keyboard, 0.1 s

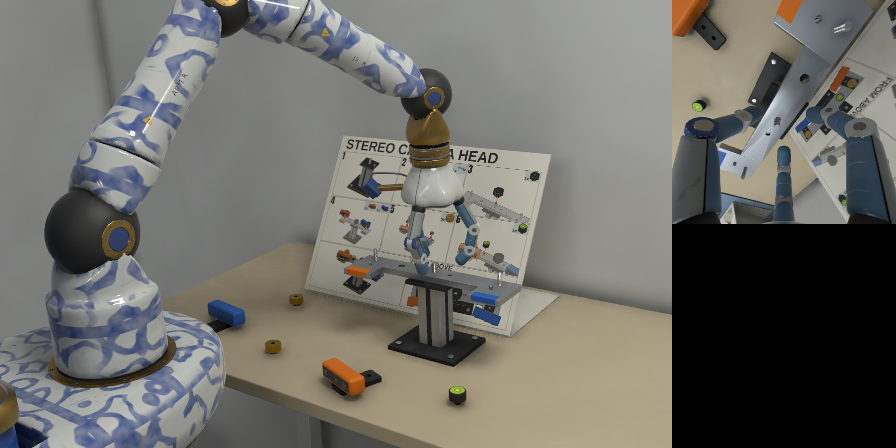R 122 457 1234, 3 100 2, 60 -3 80, 59, tips 0 -38 146, 32 18 146, -32 18 146. Base. Camera 603, -2 30 95, 100 7 0

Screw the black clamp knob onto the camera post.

> a18 r13 w6 q1 x7
